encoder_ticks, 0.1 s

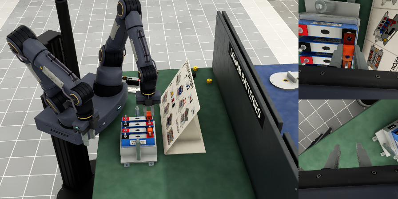R joints 23 -6 7 118 -21 64 -10, 305 -341 1095, 0 0 -100, -4 100 0, 33. L joints -42 37 -12 108 -13 47 -17, 381 12 998, -1 0 -100, 86 51 -1, 22. Torso joints 584. Base. Camera 1038 -1144 2071, -39 70 -60, 88 47 -3
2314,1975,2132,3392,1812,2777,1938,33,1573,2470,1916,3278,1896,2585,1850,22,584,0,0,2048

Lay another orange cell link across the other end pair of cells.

2314,1975,2132,3392,1812,2777,1938,33,1577,2483,1916,3282,1895,2566,1851,0,584,0,0,2048
